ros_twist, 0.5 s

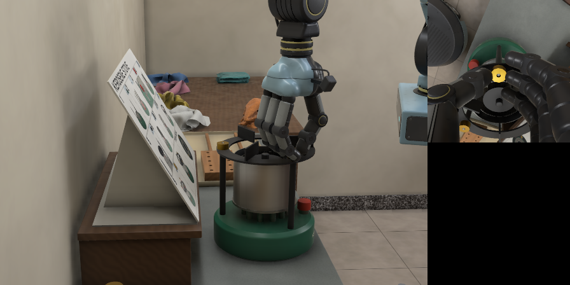R 383 502 1036, -1 -1 -100, 72 69 -1, 18, tips 0 -21 175, 30 17 177, 0 20 178, -30 15 177. Base. Camera 241 1598 1369, 25 -92 -29, -96 -27 0

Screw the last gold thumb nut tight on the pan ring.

twist: {linear: {x: 0.000, y: -0.002, z: 0.001}, angular: {x: -0.01, y: -0.01, z: -1.67}}
gripper: {position: 0.003}
thumb: {thumb_x: 0.000, thumb_y: 0.000, thumb_z: 0.000}
index: {index_x: 0.000, index_y: 0.000, index_z: 0.000}
middle: {middle_x: 0.000, middle_y: 0.000, middle_z: 0.000}
ring: {ring_x: 0.000, ring_y: 0.000, ring_z: 0.000}
cmd_vel: {linear: {x: 0.000, y: 0.000}, angular: {z: 0.000}}
